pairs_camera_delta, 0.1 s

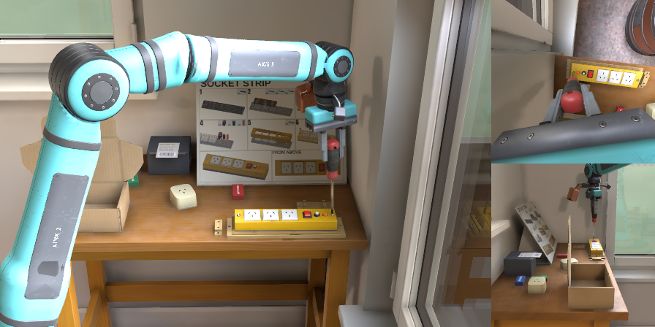R 203 -23 1552, 8 90 43, -94 22 -28, 31. Base. Camera 918, 0 -88 -47

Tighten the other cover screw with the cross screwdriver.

position x=+1 y=-4 z=-2 rotation rx=+1.0 ry=+10.9 rz=+6.2 grip=-9 | base forward=+0 left=+0 turn_left=+0.0
